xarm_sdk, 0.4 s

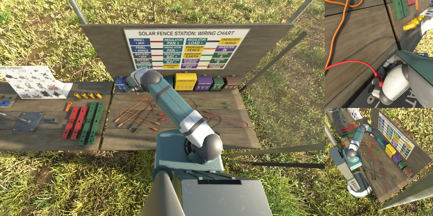R 590 431 69, 44 -33 -84, -1 93 -37, 6, tips 22 33 106, 18 62 108, 6 45 62. Base. Head 0 64. Camera 1 173 899, 44 0 -90, 0 -100 0
arm.set_servo_cartesian([590.3, 430.8, 69.4, -156.2, 24.0, -169.1])
arm.set_gripper_position(51)
arm.move_thumb(21.5, 32.9, 105.6)
arm.move_index(18.0, 62.4, 108.1)
arm.move_middle(6.4, 44.9, 62.2)
base.move(0.0, 0.0, 0.0)
head.move(0.1, 63.9)

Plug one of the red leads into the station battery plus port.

arm.set_servo_cartesian([570.4, 428.5, 69.2, -152.6, 14.6, -172.1])
arm.set_gripper_position(77)
arm.move_thumb(18.3, 30.1, 106.7)
arm.move_index(18.0, 64.4, 108.1)
arm.move_middle(6.4, 43.9, 68.2)
base.move(-0.1, 0.0, 0.0)
